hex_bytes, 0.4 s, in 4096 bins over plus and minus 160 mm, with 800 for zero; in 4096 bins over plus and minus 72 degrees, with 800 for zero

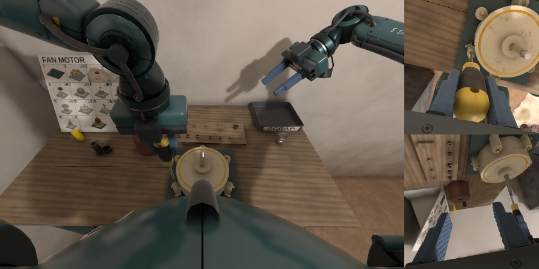R 205 236 399, -72 66 -20, 26 -1 -97, 52. L -82 261 192, -1 100 4, 100 1 3, 31. Base. Head 0 49. Camera 490, 0 75 66, 100 0 0

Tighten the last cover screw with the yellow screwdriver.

8008008008008008008627B58027EF8477FC268FF3800800800800800
